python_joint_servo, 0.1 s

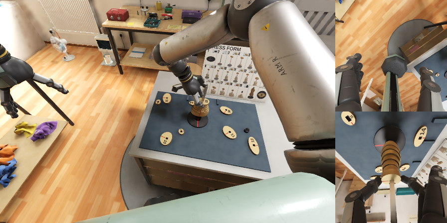R joints 111 4 -143 79 -80 28 168, 527 -260 167, -17 -53 -83, 95 -32 0, 41, tips 0 -30 145, 23 92 138, 0 29 147, -23 86 141. L joints 139 46 -134 101 -79 30 -112, 495 345 332, 1 0 -100, 40 -92 0, 126, tips 0 76 145, 23 -74 147, 0 -74 147, -23 -74 147. Torso joints 737. Base. Camera 99 -12 680, 60 -11 -79, -19 -98 0
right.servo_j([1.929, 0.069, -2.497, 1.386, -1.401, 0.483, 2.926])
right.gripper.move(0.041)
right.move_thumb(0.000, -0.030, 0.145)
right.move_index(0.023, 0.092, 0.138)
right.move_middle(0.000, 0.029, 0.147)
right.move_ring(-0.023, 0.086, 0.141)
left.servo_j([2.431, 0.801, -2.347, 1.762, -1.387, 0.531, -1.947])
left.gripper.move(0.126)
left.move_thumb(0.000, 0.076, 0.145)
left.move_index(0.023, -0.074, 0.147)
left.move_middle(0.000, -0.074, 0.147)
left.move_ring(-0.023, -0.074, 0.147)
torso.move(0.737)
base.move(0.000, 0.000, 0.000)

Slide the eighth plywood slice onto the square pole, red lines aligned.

right.servo_j([1.927, 0.070, -2.499, 1.384, -1.399, 0.482, 2.923])
right.gripper.move(0.026)
right.move_thumb(0.000, -0.026, 0.144)
right.move_index(0.023, 0.093, 0.138)
right.move_middle(0.000, 0.022, 0.146)
right.move_ring(-0.023, 0.085, 0.142)
